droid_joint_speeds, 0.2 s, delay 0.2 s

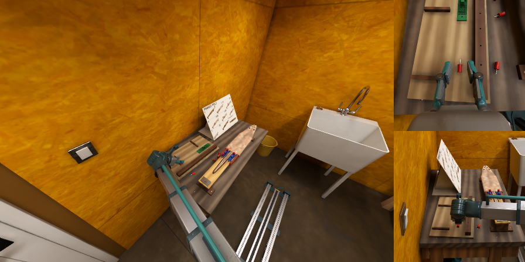R joints -76 86 132 132 -45 -78 83, 388 698 69, 71 -1 -71, -2 -100 0, 34. Torso joints 646. Base. Camera 20 226 788, 60 51 -62, 65 -76 0

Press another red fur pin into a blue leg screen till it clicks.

[-0.01, -0.08, 0.011, 0.011, -0.01, -0.02, 0.13, 0.74, 0.000, 0.000, 0.000, 0.00]
